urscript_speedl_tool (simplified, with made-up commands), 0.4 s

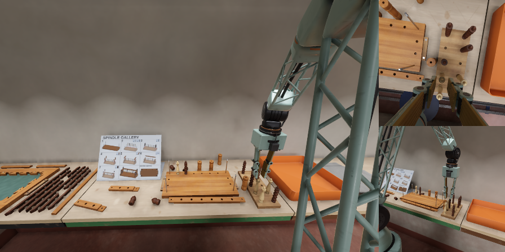R 379 469 552, 0 100 0, 100 0 3, 32. Base. Head -21 20. Camera 1482, 0 34 94, 100 0 0

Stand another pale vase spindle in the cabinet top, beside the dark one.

speedl(in_tool([0.001, 0.000, 0.059, 0.00, 0.00, 0.00]), a=5)
rq_move(209)
set_base([0.000, 0.000, 0.000])
set_head([0.00, 0.00])
